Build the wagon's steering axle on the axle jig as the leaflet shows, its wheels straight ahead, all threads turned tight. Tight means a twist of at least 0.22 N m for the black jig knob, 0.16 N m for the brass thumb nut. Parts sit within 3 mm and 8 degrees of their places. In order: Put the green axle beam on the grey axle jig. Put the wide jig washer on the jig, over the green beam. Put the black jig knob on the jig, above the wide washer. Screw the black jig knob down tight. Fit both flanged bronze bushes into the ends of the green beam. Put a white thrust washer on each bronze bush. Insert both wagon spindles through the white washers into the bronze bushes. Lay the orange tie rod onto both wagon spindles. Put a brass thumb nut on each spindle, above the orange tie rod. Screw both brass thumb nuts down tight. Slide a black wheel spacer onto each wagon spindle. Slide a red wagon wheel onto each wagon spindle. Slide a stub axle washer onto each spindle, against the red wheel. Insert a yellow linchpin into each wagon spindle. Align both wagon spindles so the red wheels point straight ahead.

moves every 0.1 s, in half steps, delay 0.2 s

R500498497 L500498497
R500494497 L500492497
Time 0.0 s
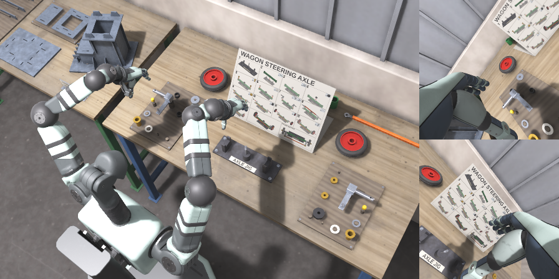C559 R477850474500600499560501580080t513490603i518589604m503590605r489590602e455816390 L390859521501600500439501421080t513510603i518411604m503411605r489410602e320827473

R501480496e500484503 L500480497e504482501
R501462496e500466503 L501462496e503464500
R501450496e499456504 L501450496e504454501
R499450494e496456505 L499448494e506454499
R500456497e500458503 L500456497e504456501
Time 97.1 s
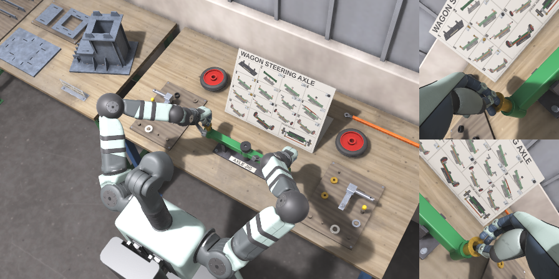C559 R523902454500600500555500583006t513531605i520549605m506549605r492534555e519817375 L448907506500600501445501416000t513453601i519461603m504471598r492464548e378821473

Ri500495500 Lm499507495
R498504499t500503499i500499500m499499500 Lt507471475i495517490m499505497
R498512496t501517493i498492497m499492496r500500499 Lt506480482i496515491m499503498
R498514493t503529485i496487494m498486492r500500497 Lt505484486i496513493m499502498
R498512493t502521491i497490496m499490495 Lt504488491i497510495m500501500
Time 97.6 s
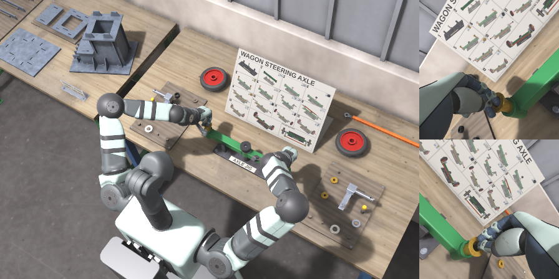C559 R523903454500600500555500583000t513535605i520544606m506544606r492534555e519818375 L448907506500600501445501416000t513443595i519463602m504474596r492464547e379821473

R498512496t501510496i499494498m499495498 Lt503491494i498508496m500499501r500501501
R503514497t500501499i502498499m499500500r500500498 Lt503495497i498506497m500497503
Rt499500499r500500498 Lt502499500i499504498m500496503r500501502
R501514496t499502499r500500498 Lt502504502i500502499m501493504r499500500
Rr500501499 Lt499511506i501499500m501491505r500499498
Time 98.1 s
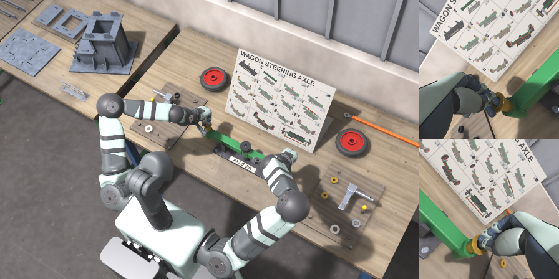C559 R523905454500600501555499583000t513538604i520543605m505540604r492534552e520819376 L448906506500600501445501416000t512444596i518461603m504473597r492464548e378821473

Rm500501501 Lt498513507i502497500m501490505r500499499
Rt500504498 Lt498515508i502497500m500488506r500500501
Rt500503498 Lm499489505r500501503
Rm500502501 Lt498516506r500502504
L501492498t499512505i500499501m500493504r500502504
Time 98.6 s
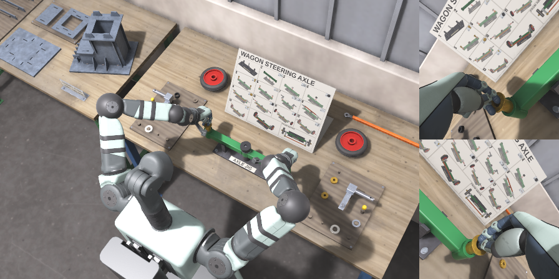C559 R523905454500600501555499583000t513537604i520543605m504540604r492535551e520819376 L448906506501600501445501416000t513446599i521459603m504469599r492464547e378821473

L503476497500500500500t499509503i499500500m500495503r500501504
L504464495t500505501i499501500m500498502r500500502
L506462492t499506501i499501500m500497502r500500501
L505474491t500503501i499502500m500499502
Rm499502502 Lt501495497i498505499m500502500r500500499
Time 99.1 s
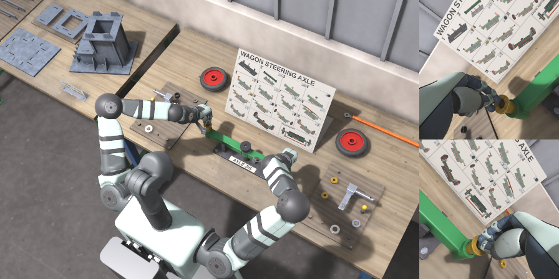C559 R523905454500600501555499583000t513536603i520543605m504540603r492535551e520819376 L449902506501600501445501416000t513451601i520459603m504464601r491466553e378819471

L501498498i498506499
Lt502494496
Lt501501500i499502499m501498501r500500498
Lt500509504i500498500m501494503r500500498
Lt499509505r500499498
